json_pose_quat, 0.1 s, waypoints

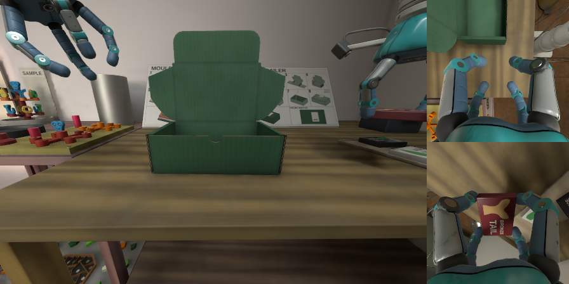R 408 -299 105, -2 -2 -100, 4 -100 2, 75, tips 0 -47 124, 41 0 123, 0 42 123, -44 0 123. L 411 188 176, 1 -46 -89, -71 -62 32, 50, tips 0 32 123, 32 0 123, 0 -32 123, -32 0 123. Base. Head 0 17. Camera 171 0 125, 96 0 -30, 0 -100 0
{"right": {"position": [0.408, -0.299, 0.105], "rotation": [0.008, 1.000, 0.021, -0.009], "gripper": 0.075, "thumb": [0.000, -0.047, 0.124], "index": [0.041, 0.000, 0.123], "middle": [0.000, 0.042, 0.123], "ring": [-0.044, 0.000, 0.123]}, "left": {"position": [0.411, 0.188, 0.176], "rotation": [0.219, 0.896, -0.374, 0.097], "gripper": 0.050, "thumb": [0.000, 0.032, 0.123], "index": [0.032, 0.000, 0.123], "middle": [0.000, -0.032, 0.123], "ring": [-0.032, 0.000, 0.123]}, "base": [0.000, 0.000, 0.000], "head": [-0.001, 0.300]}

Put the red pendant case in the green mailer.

{"right": {"position": [0.413, -0.270, 0.106], "rotation": [0.005, 0.998, 0.059, -0.009], "gripper": 0.061, "thumb": [0.000, -0.044, 0.124], "index": [0.034, 0.000, 0.122], "middle": [-0.002, 0.033, 0.122], "ring": [-0.034, 0.000, 0.122]}, "left": {"position": [0.411, 0.188, 0.175], "thumb": [0.000, 0.031, 0.123], "index": [0.032, 0.000, 0.124]}, "head": [-0.008, 0.303]}
